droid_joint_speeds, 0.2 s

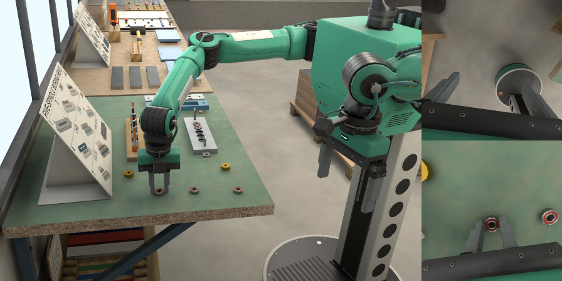R joints 89 9 -106 61 -82 76 -25, 713 -30 18, -1 -1 -100, -97 24 0, 27. L joints -26 119 29 107 115 -83 29, 509 431 257, 0 0 -100, 0 -100 0, 110. Torso joints 620. Base. Camera 1015 911 675, -39 -80 -46, -91 42 4

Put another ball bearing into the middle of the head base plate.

[0.09, 0.07, 0.03, 0.13, 0.03, 0.06, 0.05, 0.99, 0.00, 0.00, 0.00, 0.00, 0.00, 0.00, 0.00, 0.00, 0.000, 0.000, 0.000, 0.00]
